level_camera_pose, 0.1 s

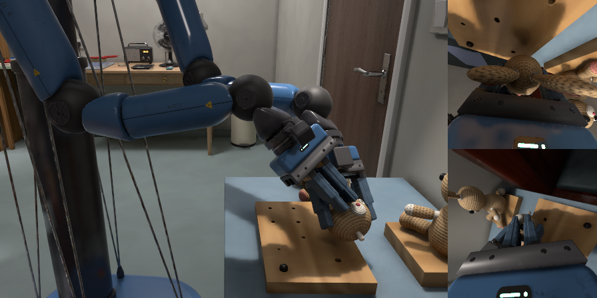R 193 279 524, 67 68 -28, -72 51 -48, 12. L 212 324 544, 18 73 -66, 96 0 27, 72. Base. Camera 1188, 0 34 94, 100 0 0
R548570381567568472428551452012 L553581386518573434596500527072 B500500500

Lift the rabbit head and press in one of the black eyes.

R548570381567568472428551452000 L553581386518573434596501527062
